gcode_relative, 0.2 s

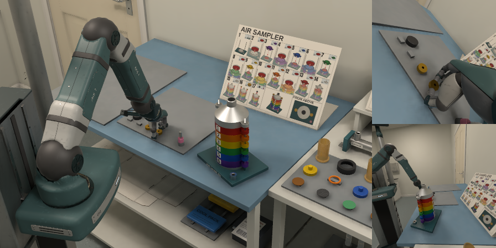R 139 541 6, 0 0 -100, 17 99 0, 10, tips 18 28 106, 18 64 108, 7 44 68. Base. Camera 658 -908 1085, -23 80 -56, 97 24 -6

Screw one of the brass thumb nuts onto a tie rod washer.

G91 G1 X0.1 Y0.2 Z1.7 A0.0 B0.0 C0.0 S0.0
M100 (middle) 0.0 0.0 -1.9
